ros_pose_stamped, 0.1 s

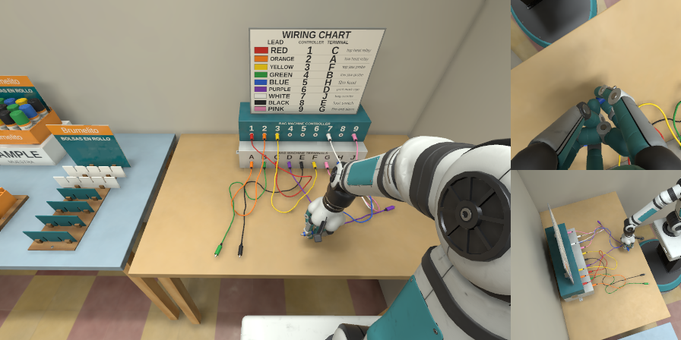R 408 2 901, 3 14 -99, 99 12 4, 20, tips 0 25 106, 14 -10 150, 8 15 150, 4 -11 125, 23 10 79. Base. Head 0 45. Camera 22 187 1557, 71 0 -71, 0 -100 0
pose: {position: {x: 0.4078, y: 0.0016, z: 0.9006}, orientation: {x: -0.660, y: -0.748, z: -0.061, w: 0.036}}
gripper: {position: 0.0199}
thumb: {thumb_x: 0.0000, thumb_y: 0.0248, thumb_z: 0.1058}
index: {index_x: 0.0139, index_y: -0.0097, index_z: 0.1499}
middle: {middle_x: 0.0078, middle_y: 0.0153, middle_z: 0.1503}
ring: {ring_x: 0.0043, ring_y: -0.0111, ring_z: 0.1247}
little: {little_x: 0.0235, little_y: 0.0096, little_z: 0.0788}
base: {forward: 0.0000, left: 0.0000, turn_left: 0.000}
head: {pan: 0.001, tilt: 0.785}

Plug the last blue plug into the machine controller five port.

pose: {position: {x: 0.4134, y: 0.0147, z: 0.9000}, orientation: {x: -0.740, y: -0.669, z: -0.065, w: 0.029}}
gripper: {position: 0.0232}
thumb: {thumb_x: 0.0000, thumb_y: 0.0276, thumb_z: 0.1002}
index: {index_x: 0.0151, index_y: -0.0051, index_z: 0.1498}
middle: {middle_x: 0.0056, middle_y: 0.0077, middle_z: 0.1467}
ring: {ring_x: 0.0120, ring_y: -0.0169, ring_z: 0.1127}
little: {little_x: 0.0211, little_y: 0.0069, little_z: 0.0917}
